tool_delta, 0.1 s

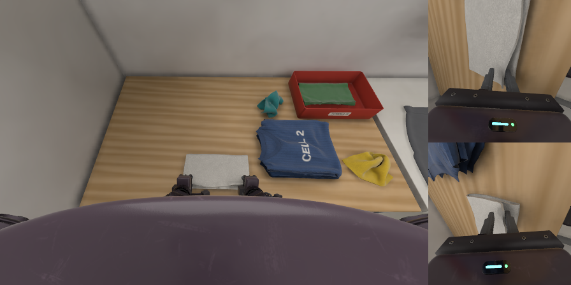R 130 726 190, -7 82 57, -1 57 -82, 24. L -104 726 193, 8 82 57, 0 57 -82, 24. Base. Head 0 62. Camera 762, 0 88 47, 100 0 0

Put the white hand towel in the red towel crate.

R499511489495500500500 L501511488494500500500 B500500500 E500500
